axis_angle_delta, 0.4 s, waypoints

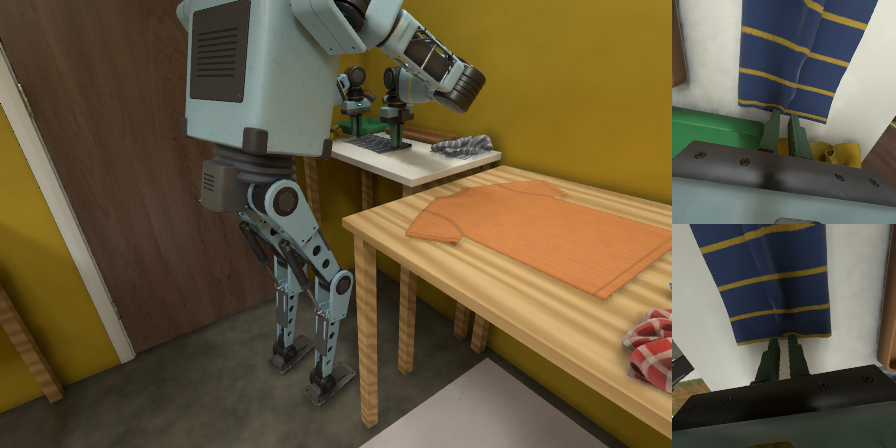R 419 -103 828, 0 1 -100, 97 -26 0, 13. L 483 133 829, 0 0 -100, -96 27 0, 13. Base. Camera -597 -796 1127, 63 63 -44, 69 -73 -6

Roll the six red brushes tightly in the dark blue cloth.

right position: 1.1 1.2 1.9; rotation: -0.45 -0.04 -0.89 0.9; gripper: 4.0
left position: 0.5 -1.8 1.8; rotation: 0.60 0.21 0.77 0.6; gripper: 4.0
base: 0.0 0.0 0.0
